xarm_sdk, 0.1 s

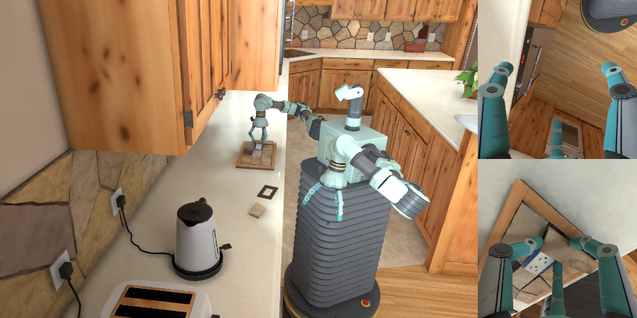R 219 -561 45, 4 9 -99, -94 34 -1, 48, tips 0 -35 146, 27 16 146, -26 16 146. L 363 319 148, 17 5 -98, -89 -42 -18, 142, tips 0 82 147, 71 -41 147, -71 -41 147. Base. Camera 1100 1232 891, -34 -83 -44, -92 38 1
right.set_servo_cartesian([219.2, -560.6, 44.6, -179.5, 5.9, -110.0])
right.set_gripper_position(286)
right.move_thumb(0.0, -34.5, 145.9)
right.move_index(27.0, 15.6, 146.3)
right.move_middle(-25.8, 15.6, 146.4)
left.set_servo_cartesian([362.7, 318.9, 147.8, -169.6, -1.5, -64.8])
left.set_gripper_position(850)
left.move_thumb(0.0, 82.0, 146.6)
left.move_index(71.1, -41.0, 146.6)
left.move_middle(-71.1, -41.0, 146.5)
base.move(0.0, 0.0, 0.0)

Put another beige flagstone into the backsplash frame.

right.set_servo_cartesian([219.6, -560.1, 49.1, -179.6, 5.9, -110.0])
right.set_gripper_position(307)
right.move_thumb(0.0, -37.5, 145.9)
right.move_index(29.0, 16.6, 146.3)
right.move_middle(-27.8, 16.6, 146.4)
left.set_servo_cartesian([362.6, 319.1, 147.8, -169.7, -1.6, -64.8])
left.move_index(71.1, -41.0, 146.5)
base.move(0.0, -0.1, 0.0)
